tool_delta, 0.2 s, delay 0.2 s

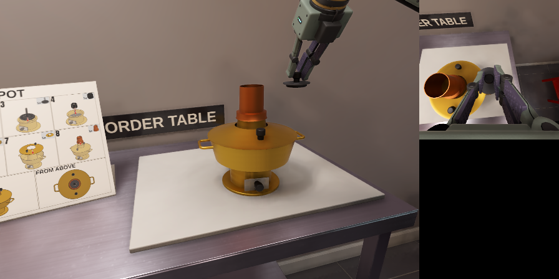R 206 42 573, -8 80 60, 99 -1 15, 19. Camera 333, -2 34 94, 100 5 0

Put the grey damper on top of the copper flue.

R509412473506500493483
